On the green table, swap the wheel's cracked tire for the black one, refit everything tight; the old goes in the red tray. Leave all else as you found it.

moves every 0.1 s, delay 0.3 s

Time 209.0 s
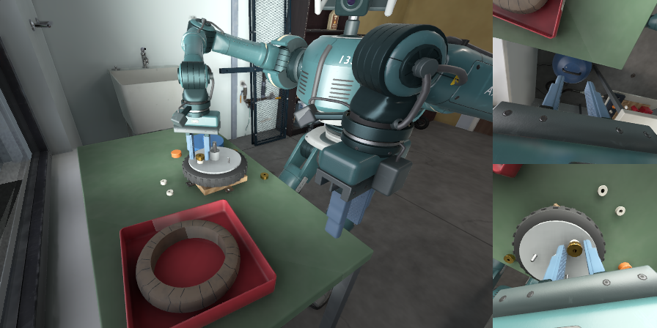C531 R472583396500600500401500485030e464514470 L537562313500600500582500557036e609525327

R500500500500445500500
R500500500500445500500
R500500500500445499500
R500500500500444499500
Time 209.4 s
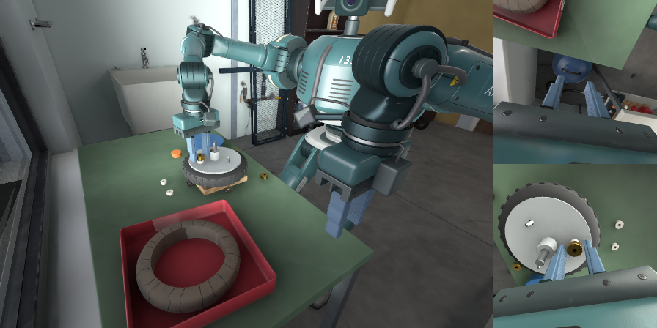C531 R472583396500600500443500418030e464517470 L537562313500600500582500557036e609525327

R500500499500444500500e500502499
R500500500500444500500
R501500500500444500500
R500500500501444500500
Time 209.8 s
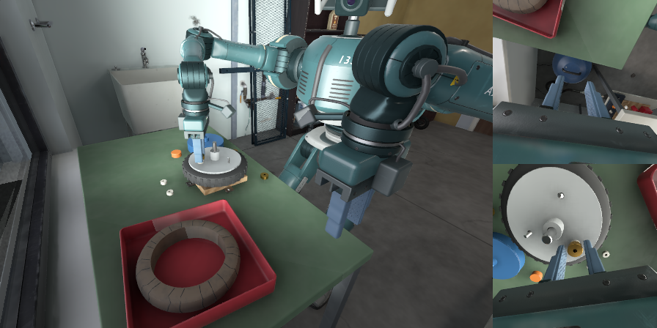C531 R472583396500600500521500402030e463519471 L537562313500600500582500557036e609525327

R500500500501445500500
R500500500500449500500
R500500500500467500500e500499500
R500500500
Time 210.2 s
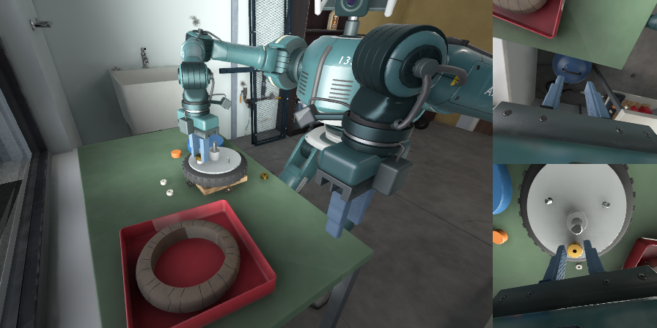C531 R472583396500600500586500449030e463521470 L537562313500600500582500557036e608525327

R500500500500498500500
R500501500500500500493
R500500500
hold
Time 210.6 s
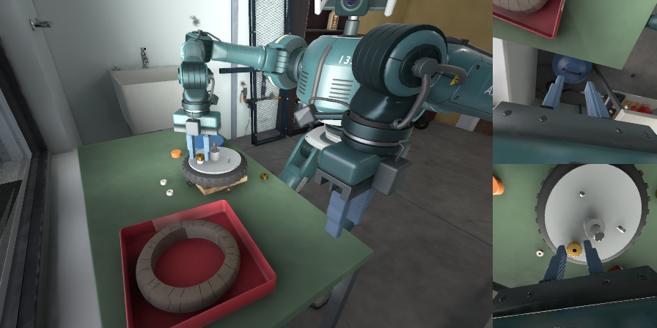C531 R472583396500600500599500486030e463521470 L537562313500600500582500557036e609525327

R500500500500500500493
hold
hold
R500500500500503500500
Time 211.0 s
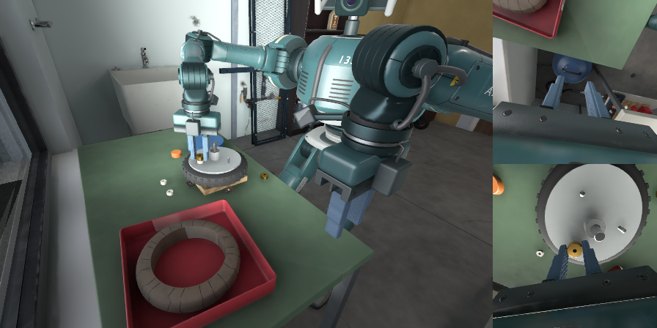C531 R472583396500600500599500486023e463521470 L537562313500600500582500557036e609525327

R500500500500515500493
R500500500500527500504
R500500500500533500500
R500500500500532500500
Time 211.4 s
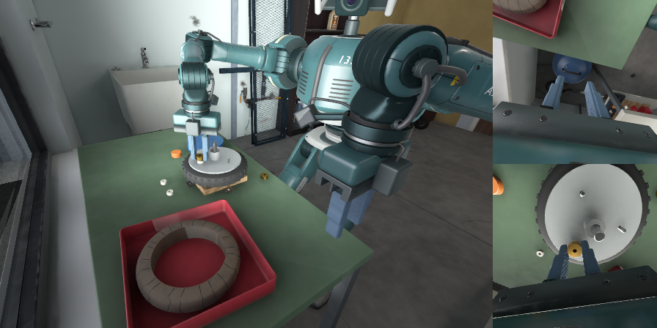C531 R472583396500600500598500482022e463521470 L537562313500600500582500557036e609525327

R500500500500520500500
R500500500500507500500
hold
hold
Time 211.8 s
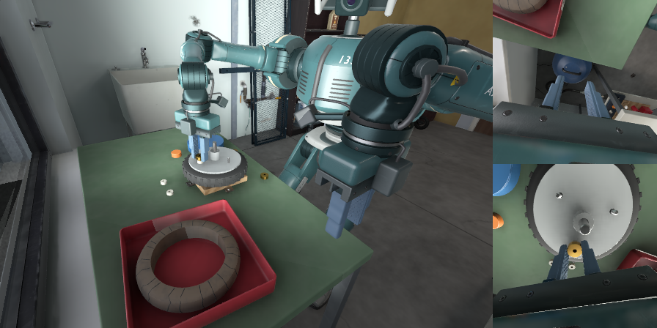C531 R472583396500600500581500441022e463521470 L537562313500600500582500557036e609525327

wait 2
R500500500500522500500
R500500500500544500500e501494500
R500500500500552501500
R500500500500549501500
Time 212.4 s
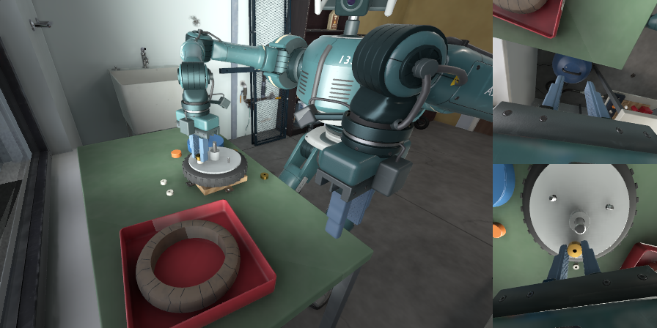C531 R472583396500600500577500437022e463521470 L537562313500600500582500557036e609525327

R500500500500532500500
hold
hold
hold
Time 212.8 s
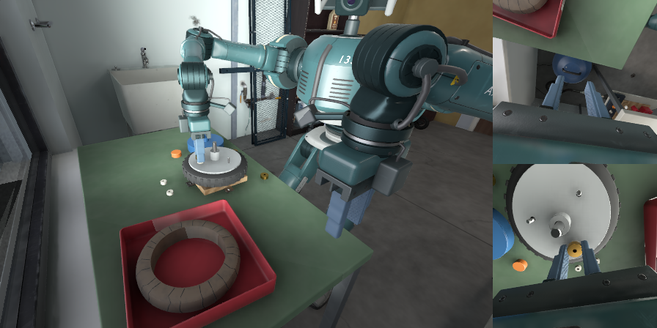C531 R472583396500600500518500402022e463519470 L537562313500600500582500557036e609525327

R500500500500522500500
R500500500500544501500
R500500500500552501500e502492500
R500499500500549501500
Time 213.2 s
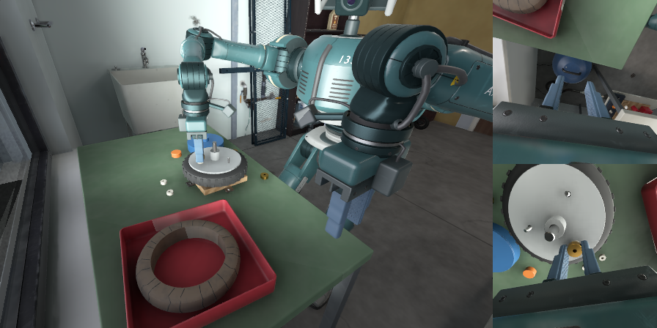C531 R472583396500600500510500401022e463519470 L537562313500600500582500557036e609525327

R500499500500531501500
R500499500500512500500
hold
hold
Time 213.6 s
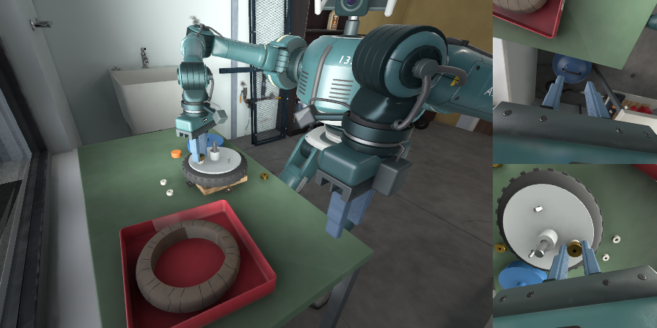C531 R472583396500600500443500418022e464516470 L537563313500600500582500557036e609525327

hold
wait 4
R500498501500521500500
R500498501500543501500
R501499500500553501500
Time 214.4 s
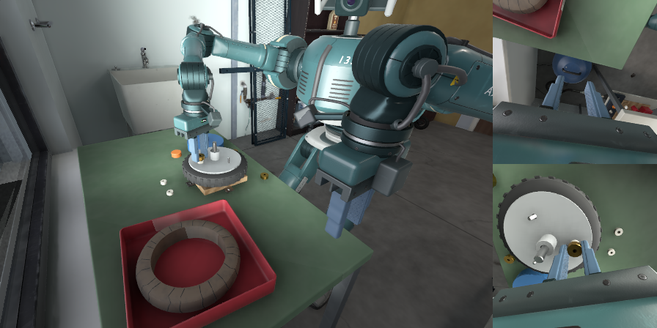C531 R472583396500600500439500421022e464516470 L537562313500600500582500557036e609525327

R501499500500550500500e502493499
R500499500500531500500
R500499500
R500499500500502500500
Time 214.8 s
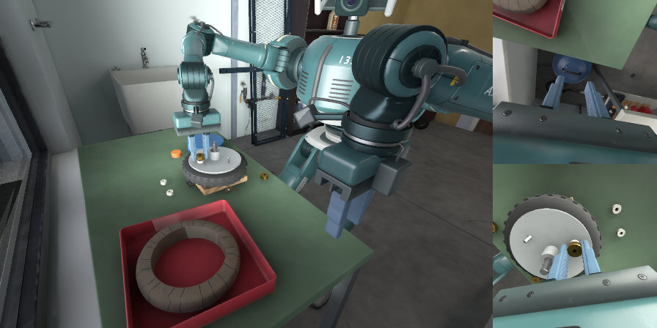C531 R472583396500600500403500477022e464514470 L537562313500600500582500557036e608525327

hold
hold
R500499500500521500500
R500499500500543500500
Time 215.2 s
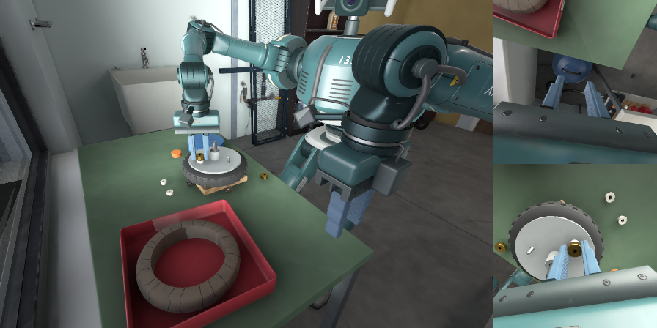C531 R472583396500600500401500487022e464514470 L537562313500600500582500557036e609525327

R500499500500552501500e503491498
R500499500500550501500
R500499500500531501500
R500499500500512500500
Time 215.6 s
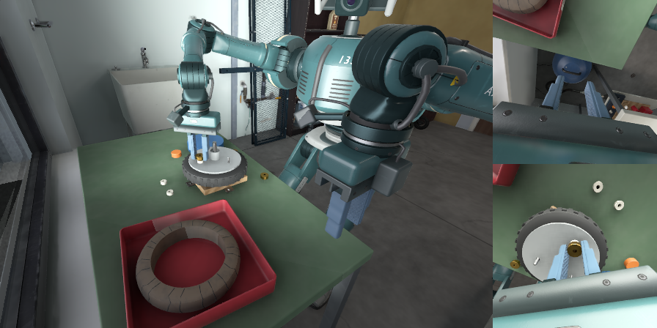C531 R472583396500600500407500536022e465512470 L537562313500600500582500557036e609525327

hold
hold
R500499500500521500500
R500499500500543500500
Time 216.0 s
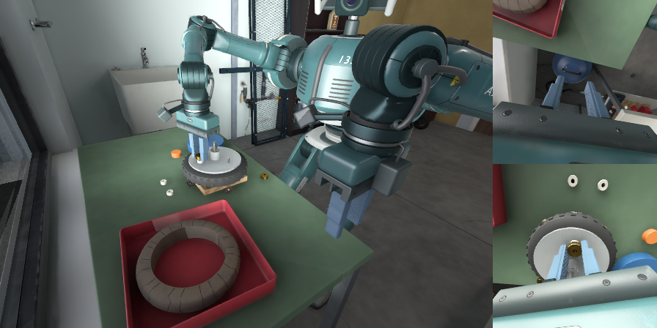C531 R472583396500600500421500561022e465511469 L537562313500600500582500557036e609525327

R500499500501552501500e505489497
R500499500501550501500
R500499500500532500500
R500499500500512500500
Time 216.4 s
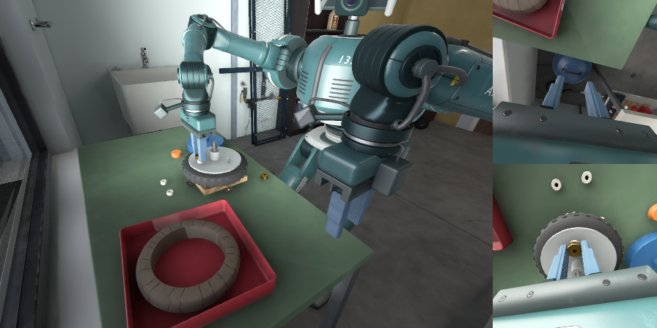C531 R472583396500600500459500591022e466509469 L537562313500600500582500557036e609525327

hold
hold
R500499500500521500500
R500499500500543500500
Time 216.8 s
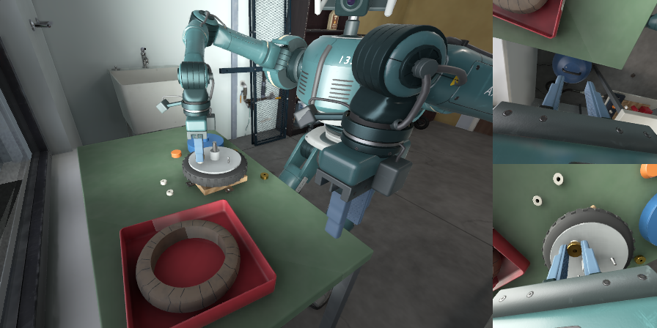C531 R472583396500600500487500599022e467507468 L537562313500600500582500557036e609525327

R500499500500553500500
R500499500500550500500
R500498500501532500500
Re503495497
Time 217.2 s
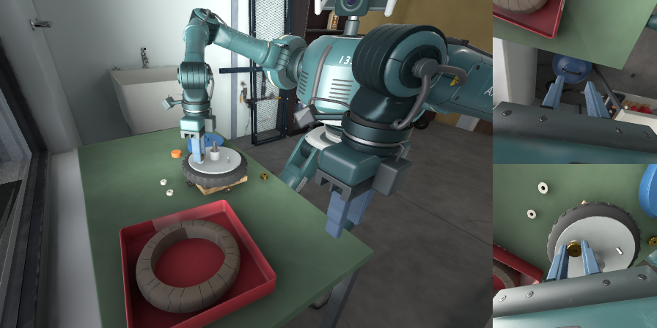C531 R472583396500600499536501593022e468506468 L537562313500600500582500557036e609525327

hold
R500498500500502500500
hold
hold
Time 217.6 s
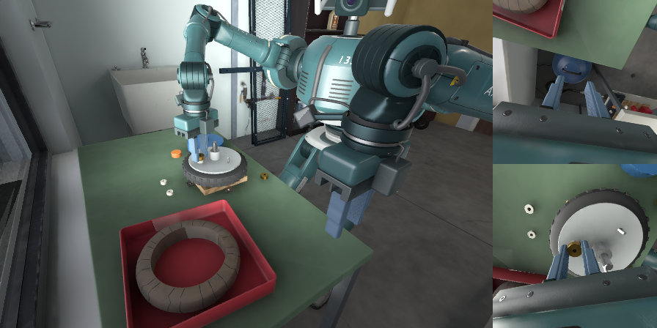C531 R472583396500600500559500580022e469504467 L537562313500600500582500557036e609525327

hold
hold
R500499500500513500500
R500499500500523500500
R500499500500518500500
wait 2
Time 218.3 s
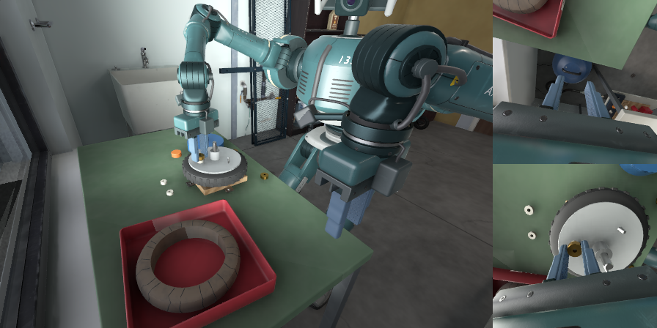C531 R472583396500600500568500573023e469503467 L537562313500600500582500557036e609525327

R500499500500514500500
R500499500500523501500
R500499500500518501504
R500499500500508500500
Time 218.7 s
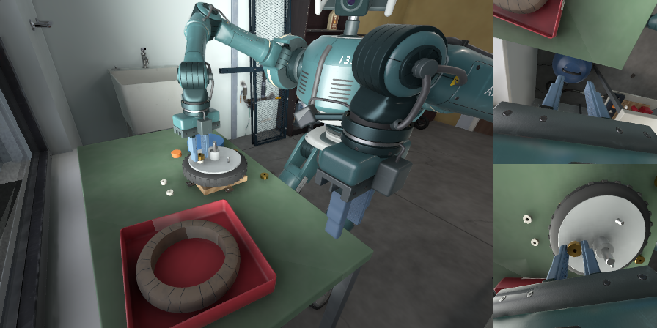C531 R472583396500600500576500565023e469502467 L537562313500600500582500557036e609525327

hold
hold
hold
hold
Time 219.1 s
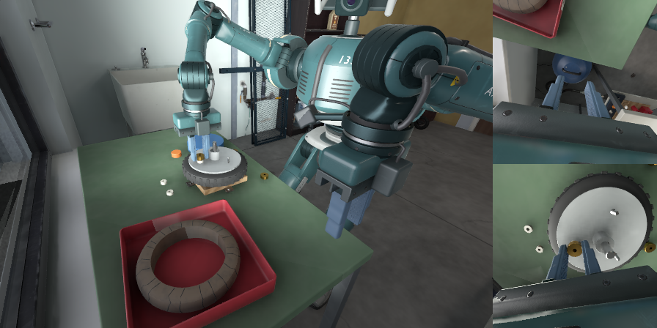C531 R472583396500600500587500549024e470501467 L537562313500600500582500557036e609525327

R500499500500501500510
R500499500500501500507
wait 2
R500500500500489500500
R500500500500470500500
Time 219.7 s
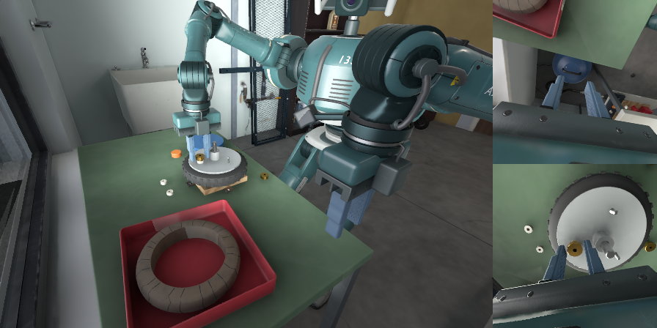C531 R472583396500600500588500548031e470501467 L537562313500600500582500557036e609525327

R500500501501456500500
R501501501501451500500
R501500500500450499500
R500500500500450499500e497506502
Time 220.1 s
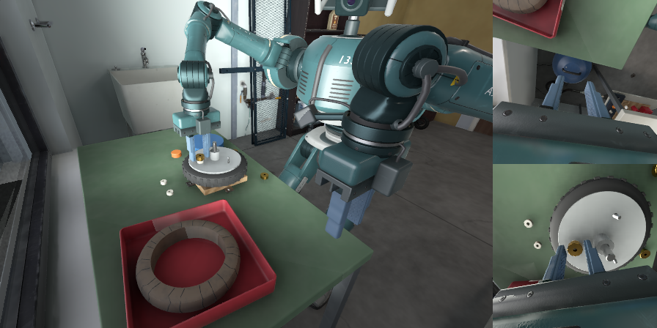C531 R472583396500600500570500571031e469504467 L537562313500600500582500557036e609525327

R500500499500451500500
R500500499500451500500
R500500500500462500500
R500500500500481500500
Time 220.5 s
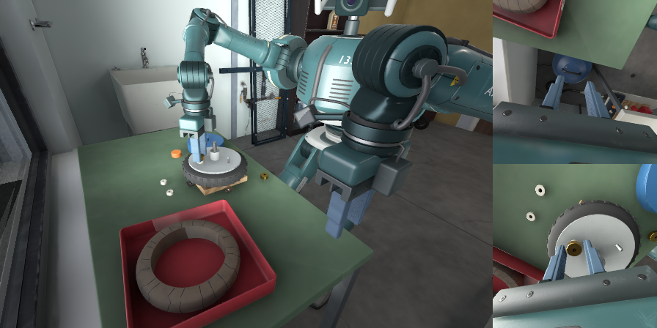C531 R472583396500600500505500600031e467507468 L537562313500600500582500557036e609525327

hold
hold
R500500500500500500493
hold
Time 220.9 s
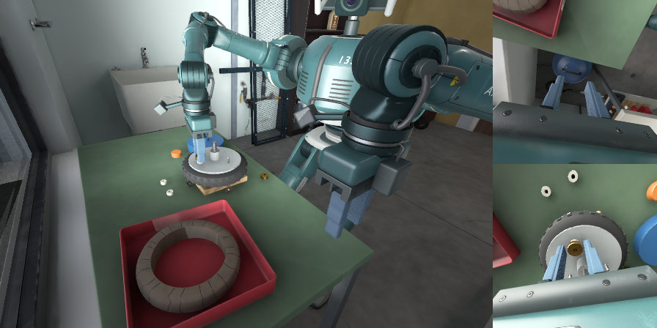C531 R472583396500600500461500592031e466509469 L537562313500600500582500557036e609525327

R500500500500500500493
hold
R500500500500501500493
hold
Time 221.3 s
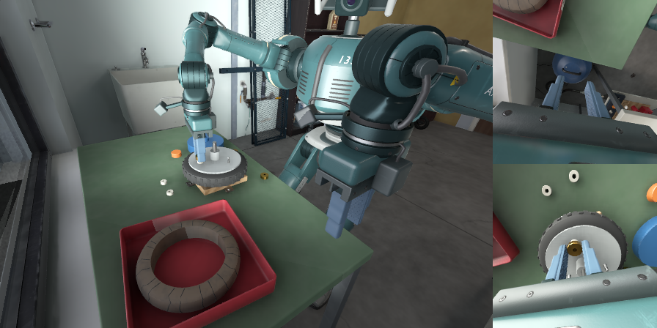C531 R472583396500600500461500592024e466509469 L537562313500600500582500557036e609525327

R500500500500506500500
R500500500500517500500
R500500500500520500500
R500500500500512500500
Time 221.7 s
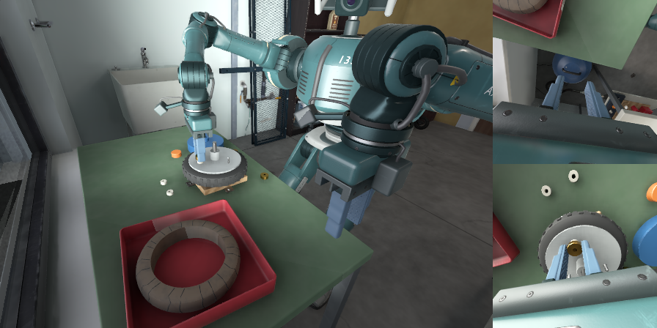C531 R472583396500600500464500593024e466508469 L537562313500600500582500557036e608525327

hold
hold
hold
hold
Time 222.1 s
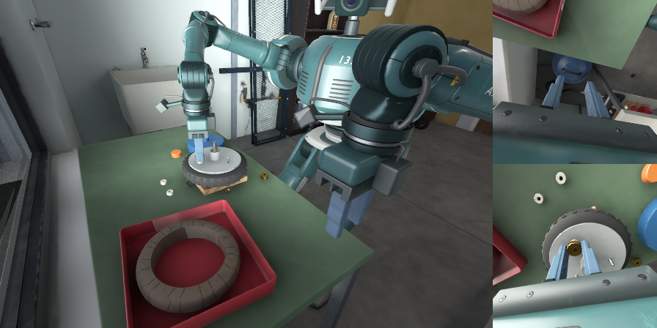C531 R472583396500600500482500598023e467508469 L537562313500600500582500557036e609525327

hold
R500501500
hold
hold
R500501500500511500500
R500501500500521500500
R500501500500517500500
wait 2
R500501500500509500490
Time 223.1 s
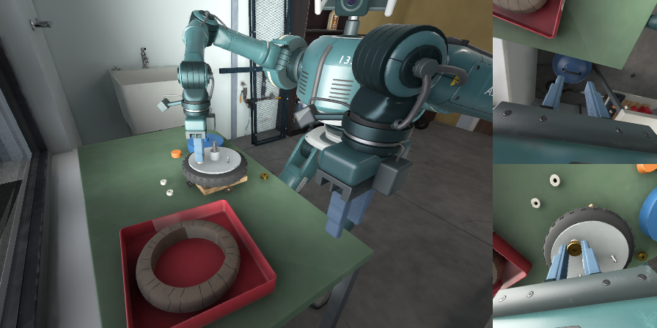C531 R472583396500600500499500600023e467507469 L537562313500600500582500557036e609525327

R500501500500515500500
R500501500500513500500
hold
hold
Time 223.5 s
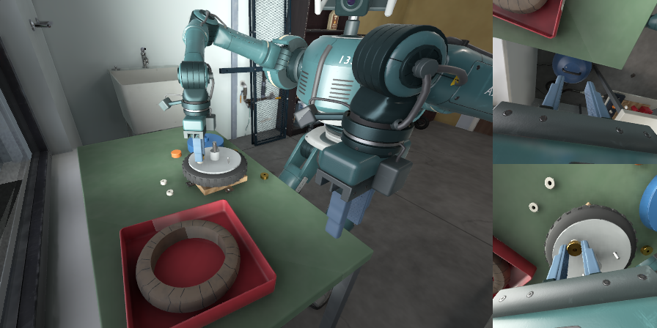C531 R472583396500600500508500600022e467507468 L537562313500600500582500557036e609525327

hold
hold
R500501500500512500500
R500501500500520500500
R500501500500516500500
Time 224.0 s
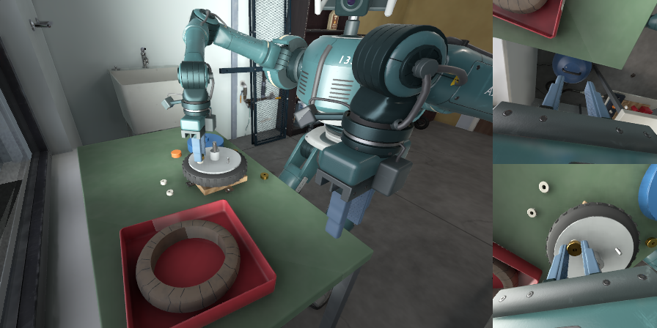C531 R472583396500600500514500599022e467507468 L537562313500600500582500557036e609525327

hold
hold
R500501500500486500514e501498499
R500501500500471500500
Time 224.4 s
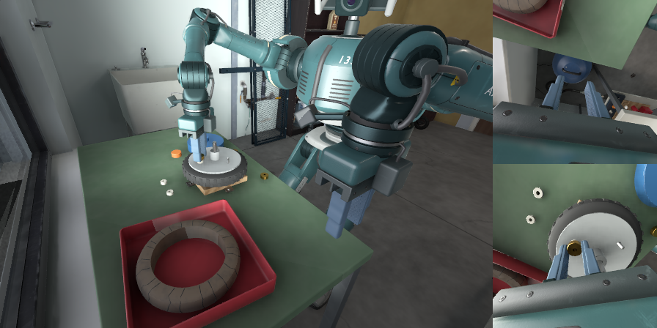C531 R472583396500600500530500595022e468506468 L537562313500600500582500557036e609525327

R500500500500476500500
hold
hold
hold
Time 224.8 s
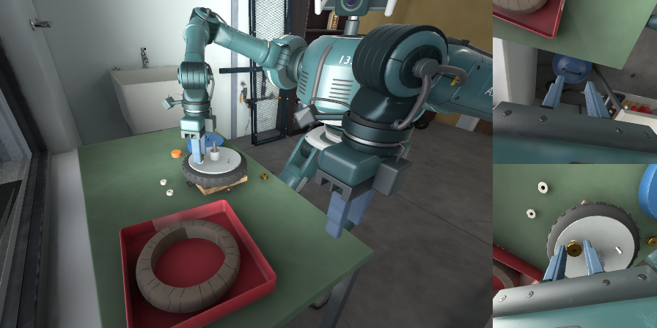C531 R472583396500600500505500600036e467506468 L537562313500600500582500557036e609525327

hold
hold
R500492500
R499484500500499500496
R496477499500496500500
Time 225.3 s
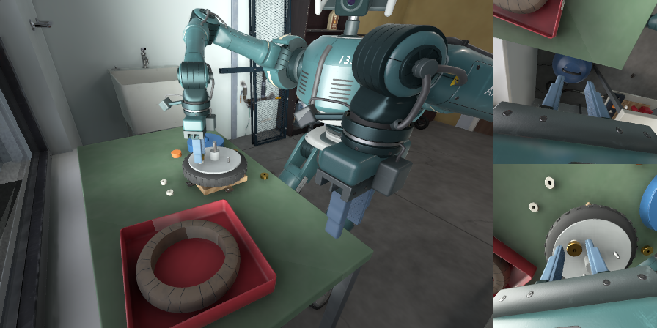C531 R472583396500600500502500600036e467506468 L537562313500600500582500557036e609525327

R490477498500490500496
R476490496501476500500
R464506494501462500500
R456517493500453500500
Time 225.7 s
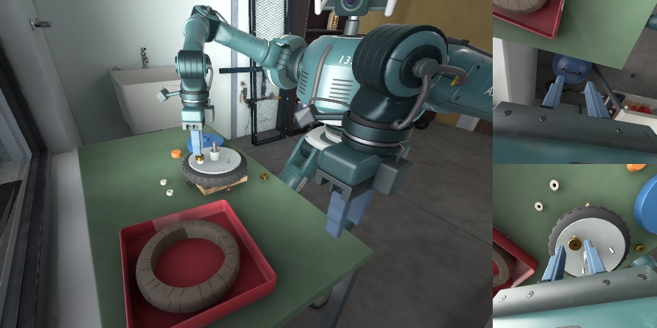C531 R470575396500600499495501600029e468504470 L537562313500600500582500557036e609525327

R454521492500451500500e494532489
R462531494500459500500e495535488
R473539496500471500497e497532489
R485535498500484500500
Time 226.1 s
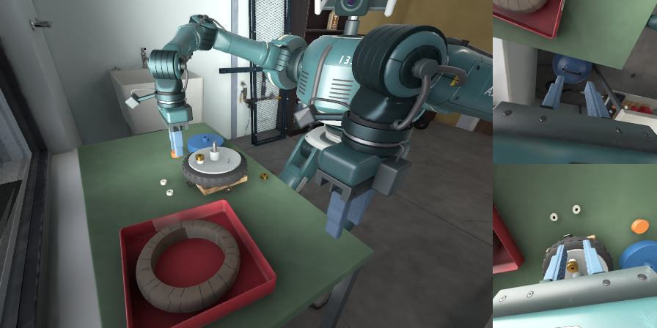C531 R453580393500600500438500578029e466514466 L537562313500600500582500557036e609525327

R495524499
R500512499
R501504500
hold
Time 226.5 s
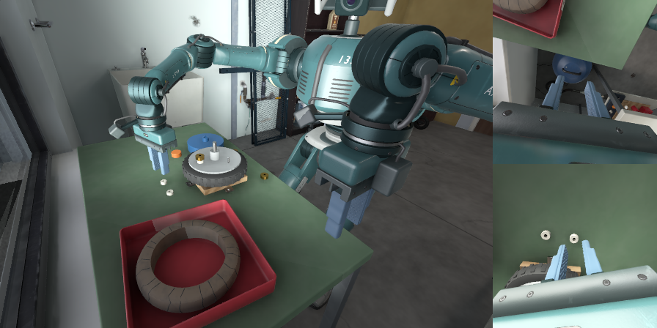C531 R445594392501600500419500558026e465525462 L537562313500600500582500557036e609525327

R500500500
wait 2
R500506500
R500512499
R500516499
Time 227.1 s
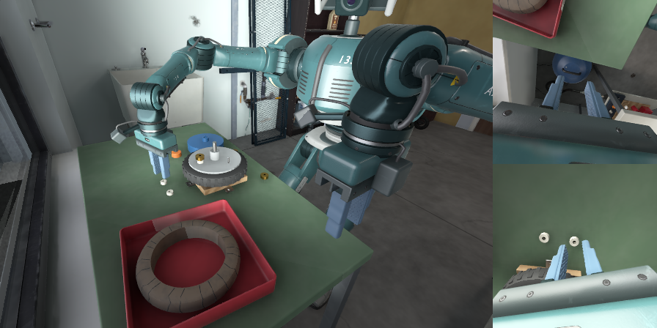C531 R445595392500600500419500558026e465525462 L537562313500600500582500557036e609525327

R500514500
R500509501
R500503500
R500500500
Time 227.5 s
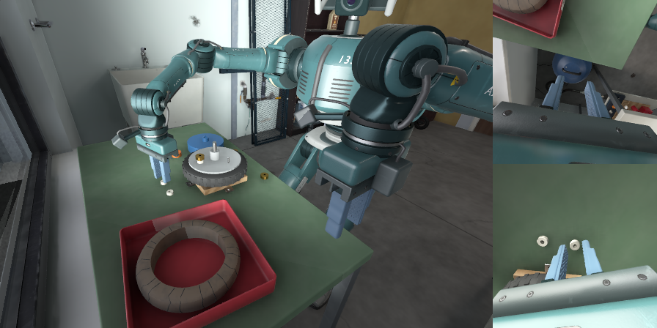C531 R445600391500600500419500558026e465528461 L537562313500600500582500557036e609525327

R500500500500500500496
hold
R500500500500500500496
hold
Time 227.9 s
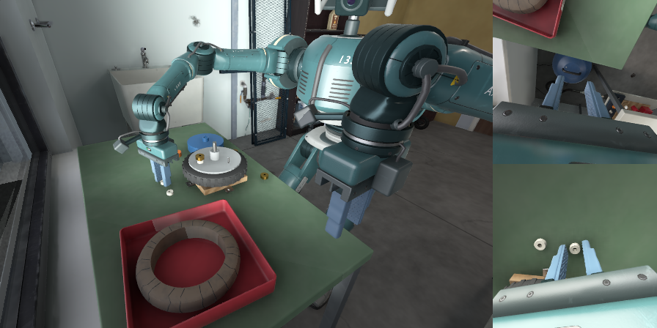C531 R445601391500600500419500558024e465528461 L537562313500600500582500557036e609525327

R500499500500500500496
hold
R500500500500500500496
hold
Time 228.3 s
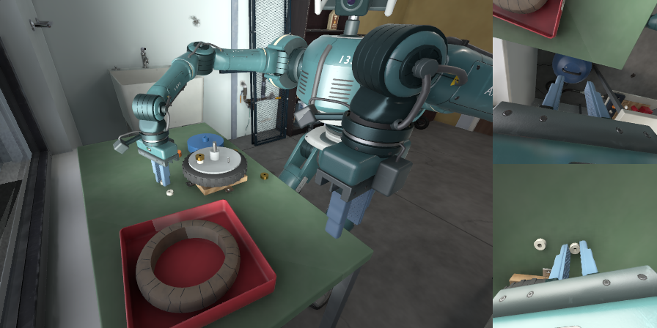C531 R445601391500600500419500558017e465528461 L537562313500600500582500557036e609525327

hold
R500492500
R501483500500499500500
R507468501500494500500
R516458501500488500500
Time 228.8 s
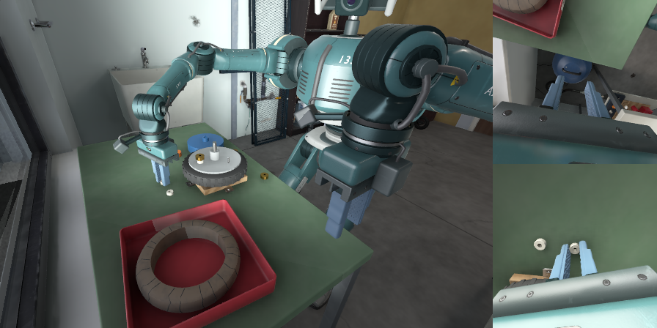C531 R445600391500600500419500558017e465528462 L537562313500600500582500557036e609525327

R528455502500478500500
R539458504500469500500
R547464506500463499500
R552471506501459499500
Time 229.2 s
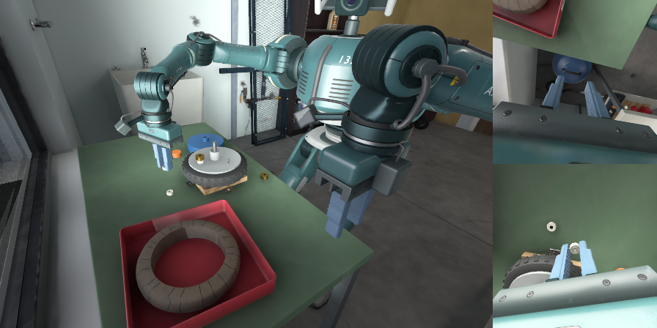C531 R452584392500600500409500542017e465519466 L537562313500600500582500557036e609525327

R556479506501455499500e503486504
R557486506501454499500e504488500
R551496505500460499500
R540506504500468499500
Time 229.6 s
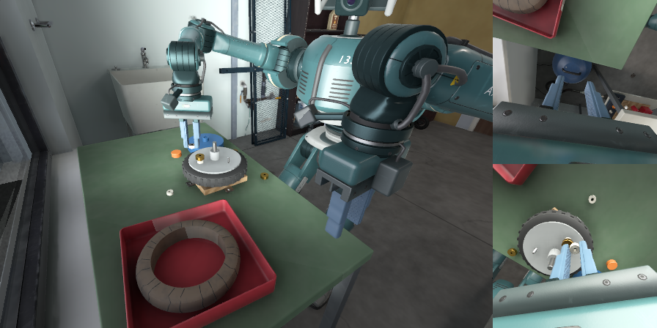C531 R474571395499600500401499484017e465511469 L537562313500600500582500557036e609525327

R524513502500481499500
R511515501500492499500
R503511501
R500504500500500500500
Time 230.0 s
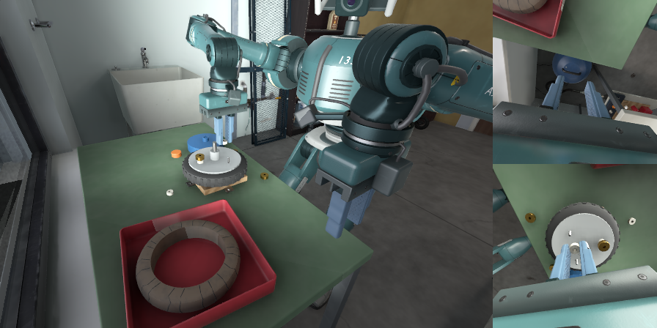C531 R491572397500600500420500441017e466511468 L537562313500600500582500557036e608525327

hold
hold
hold
R498493500
R495487499
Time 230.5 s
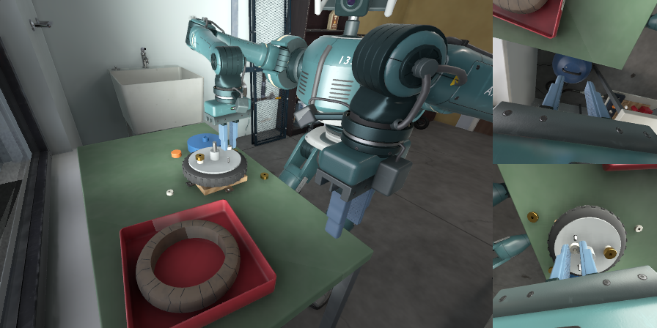C531 R491575397500600500421500439017e466512467 L537562313500600500582500557036e608525327

R484486498
R471491497
R457499495
R448507495
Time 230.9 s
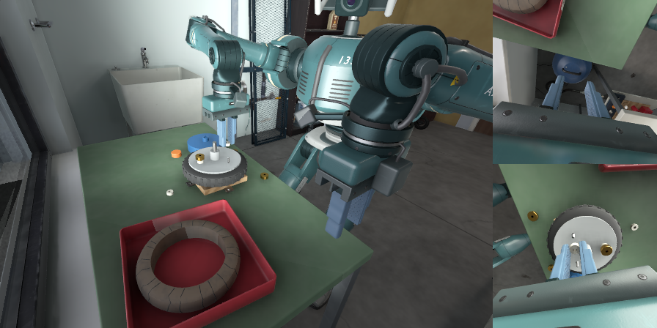C531 R488571397500600500421500439017e466511468 L537562313500600500582500557036e608525327

R445516495
R447524494
R451532494
R456538495
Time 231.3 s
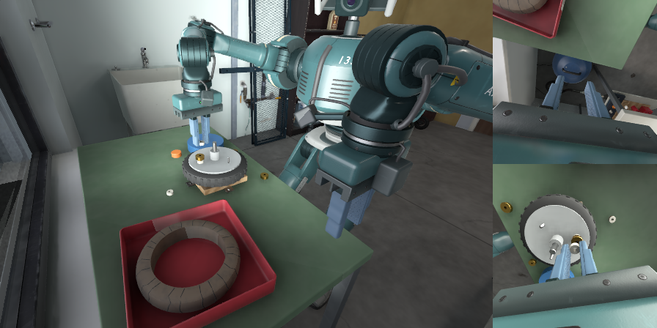C531 R468573394501600500421501439017e464515469 L537562313500600500582500557036e609525327

R465542496e501520489
R474543497
R486534498
R495525499
